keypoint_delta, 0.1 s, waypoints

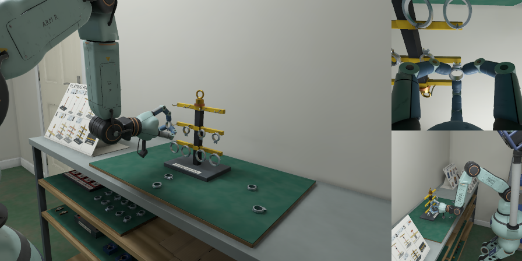R -82 194 904, 64 9 76, -64 -48 60, 23, tips 0 -19 131, 17 10 130, -17 10 130. Base. Camera 356, 1 23 97, 100 -4 0

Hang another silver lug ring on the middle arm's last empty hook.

R507501506489495510507508492t500512492i482490487m516491488 B500500500
